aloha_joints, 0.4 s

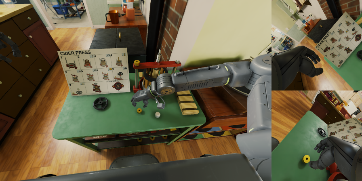R joints 96 47 -116 126 75 -34 9, 392 -56 70, -1 0 -100, 28 96 0, 38, tips 13 14 105, 18 65 105, 3 64 106, -11 65 102, -23 66 91. L joints 121 80 -91 101 95 -81 11, 481 399 342, 0 0 -100, -98 20 0, 20, tips 12 -23 105, 20 -55 106, 5 -56 105, -8 -33 56, -18 -33 50. Torso joints 617. Base. Head -6 52. Camera 128 -7 540, 62 -6 -78, -10 -99 0
[2.107, 1.398, -1.582, 1.764, 1.650, -1.416, 0.190, 0.25, 0.012, -0.023, 0.105, 0.020, -0.055, 0.106, 0.005, -0.056, 0.105, -0.008, -0.033, 0.056, -0.018, -0.033, 0.050, 1.679, 0.819, -2.016, 2.198, 1.312, -0.593, 0.164, 0.47, 0.013, 0.014, 0.105, 0.018, 0.065, 0.105, 0.003, 0.064, 0.106, -0.011, 0.065, 0.102, -0.023, 0.066, 0.091, 0.617, 0.000, 0.000, 0.000, -0.101, 0.900]

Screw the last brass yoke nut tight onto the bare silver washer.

[2.104, 1.401, -1.584, 1.767, 1.648, -1.413, 0.191, 0.25, 0.013, -0.023, 0.105, 0.020, -0.054, 0.106, 0.005, -0.056, 0.105, -0.009, -0.033, 0.056, -0.017, -0.033, 0.050, 1.620, 0.799, -2.044, 2.154, 1.280, -0.547, 0.099, 0.47, 0.013, 0.014, 0.105, 0.019, 0.065, 0.105, 0.003, 0.065, 0.106, -0.011, 0.064, 0.102, -0.023, 0.066, 0.091, 0.618, 0.000, 0.000, 0.000, -0.101, 0.900]
